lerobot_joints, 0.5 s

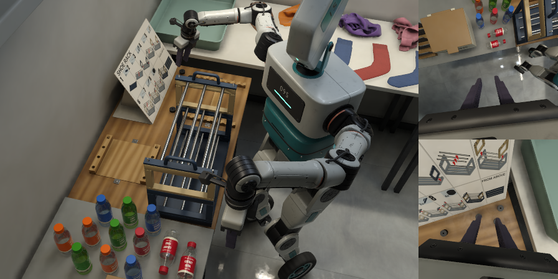R joints 110 123 -113 100 -110 78 46, 200 -684 854, 8 -19 -98, -92 -40 0, 42. L joints 121 34 -103 42 -76 112 -36, 557 378 1185, 0 0 -100, -70 -72 0, 38. Torso joints 366. Base. Camera 905 822 2174, -34 -57 -75, -89 46 4
{"right_j1.pos": 110.2, "right_j2.pos": 123.4, "right_j3.pos": -112.6, "right_j4.pos": 99.7, "right_j5.pos": -110.3, "right_j6.pos": 78.3, "right_j7.pos": 46.3, "right_grip.pos": 33, "left_j1.pos": 121.4, "left_j2.pos": 34.0, "left_j3.pos": -103.4, "left_j4.pos": 42.5, "left_j5.pos": -75.8, "left_j6.pos": 112.2, "left_j7.pos": -35.9, "left_grip.pos": 29, "t1.pos": 366.2, "forward.pos": 0.0, "left.pos": 0.0, "turn_left.pos": 0.0}

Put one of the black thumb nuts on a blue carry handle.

{"right_j1.pos": 114.0, "right_j2.pos": 122.3, "right_j3.pos": -124.8, "right_j4.pos": 83.7, "right_j5.pos": -111.1, "right_j6.pos": 64.0, "right_j7.pos": 41.5, "right_grip.pos": 33, "left_j1.pos": 121.5, "left_j2.pos": 33.9, "left_j3.pos": -103.5, "left_j4.pos": 42.3, "left_j5.pos": -75.8, "left_j6.pos": 112.3, "left_j7.pos": -36.0, "left_grip.pos": 29, "t1.pos": 365.6, "forward.pos": 0.0, "left.pos": 0.0, "turn_left.pos": 0.0}
